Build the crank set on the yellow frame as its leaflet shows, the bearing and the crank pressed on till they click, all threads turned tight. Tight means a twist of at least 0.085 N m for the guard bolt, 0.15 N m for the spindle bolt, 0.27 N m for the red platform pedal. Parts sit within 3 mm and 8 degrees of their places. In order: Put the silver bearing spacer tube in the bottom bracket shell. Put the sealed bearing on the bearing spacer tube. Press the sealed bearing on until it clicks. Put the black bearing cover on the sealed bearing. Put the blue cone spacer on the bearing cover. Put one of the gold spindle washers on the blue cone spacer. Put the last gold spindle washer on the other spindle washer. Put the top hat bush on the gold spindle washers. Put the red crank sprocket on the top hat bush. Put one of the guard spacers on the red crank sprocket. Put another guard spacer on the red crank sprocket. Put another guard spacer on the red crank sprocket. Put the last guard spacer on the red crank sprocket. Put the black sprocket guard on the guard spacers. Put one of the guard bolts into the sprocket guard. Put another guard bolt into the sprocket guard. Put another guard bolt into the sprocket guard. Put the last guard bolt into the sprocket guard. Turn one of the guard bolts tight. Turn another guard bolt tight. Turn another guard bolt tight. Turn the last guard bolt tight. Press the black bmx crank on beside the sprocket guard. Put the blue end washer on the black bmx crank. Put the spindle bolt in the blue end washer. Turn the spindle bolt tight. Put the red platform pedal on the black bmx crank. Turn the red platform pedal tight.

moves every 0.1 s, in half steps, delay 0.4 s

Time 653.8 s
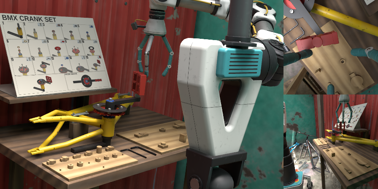C513 R510569653500600501527499596088t500452700i545526699m455526700e599507636

R547498560500472502500
R573496520502472502500
R568496468502470500500
R542498428502470500500e552498497
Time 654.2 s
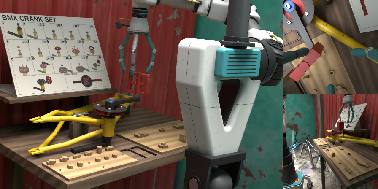C513 R499569661501600500510500599093t500445700i545526699m455526700e587506637

R487500413500468498500
R442500421500470498500
R408500459500470498500
R400498505500470500500
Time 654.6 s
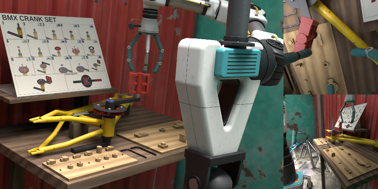C513 R509569663500600500493500600088t500451700i545526699m455526700e596509637

R427498550500470500500
R468498574500472502500
R524498567500472502500e512508503
R562498543500472502500
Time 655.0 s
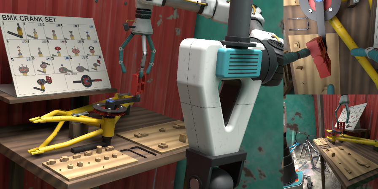C513 R497569653501600500471500596092t500446700i545526699m455526700e586508637

R574498496502472500500
R566498454502472500500
R534498430500474500500
R504498426500478500500
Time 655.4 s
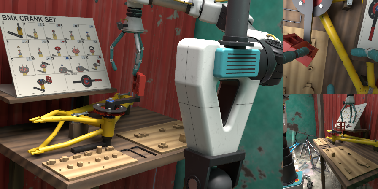C513 R497569665500600500454500589090t500449700i545526699m455526700e584509637

R481500439500484498500
R477500453500488498500
R494498458
R514496459
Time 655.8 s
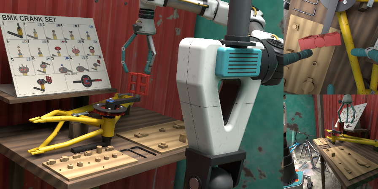C513 R505569658500600500442500581087t500453700i545526699m455526700e593510638

R518496471
R511496485
hold
hold
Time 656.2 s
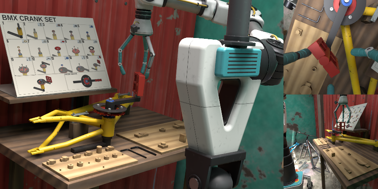C513 R503570649501600501436500577090t500449700i545526699m455526700e592510638

hold
Rt500513500i490494500m510494500
Rt500514500i490494501m513492500
Rt500514500i492495502m512493500
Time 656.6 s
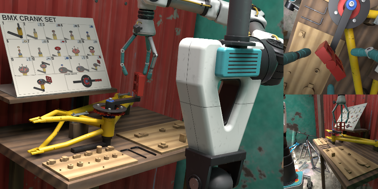C513 R504570647501600500437500577090t500449700i545526699m455526700e594510638

Rt500512500i493496502m511494500
Rt500513499i491495501m511494500
Rt500514499i490494501m511494500
Rt500515498i490494500
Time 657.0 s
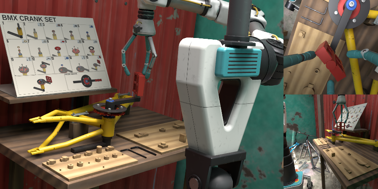C513 R505570647501600500437500577064t500462700i535520700m467519700e594510638

Rt500514498i489494500
Rt500515497i489493499m503498499
Rt500514497i489493499m504497499
Ri488493498m505497499
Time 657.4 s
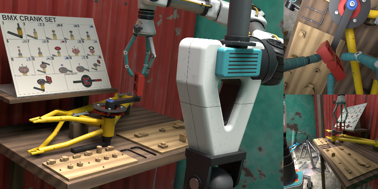C513 R505570647501600500436500577041t500473700i525515702m479512700e594510638

Rt500510497i487493497m506498499
Rt500508496m506500498
R496498498500504502500t500506496m507501498
R496496498500530502500e504492498
